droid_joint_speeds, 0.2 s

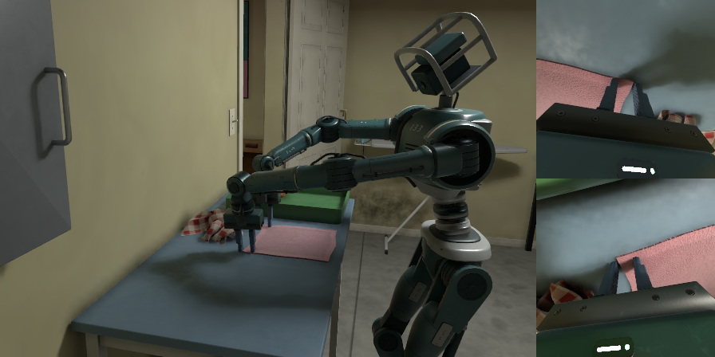R joints 89 15 -114 58 -69 66 -44, 568 -90 15, -5 15 -99, -99 14 7, 27. L joints 82 11 -100 38 -77 78 -74, 605 129 15, -9 -12 -99, 98 -16 -6, 27. Torso joints 460. Base. Camera 459 1408 561, 6 -97 -25, -100 -7 2

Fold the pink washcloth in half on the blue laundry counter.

[0.02, 0.04, -0.01, 0.12, -0.02, -0.04, 0.07, 0.83, 0.01, 0.09, -0.01, 0.18, -0.01, -0.02, 0.10, 0.84, -0.001, 0.000, 0.000, 0.00]
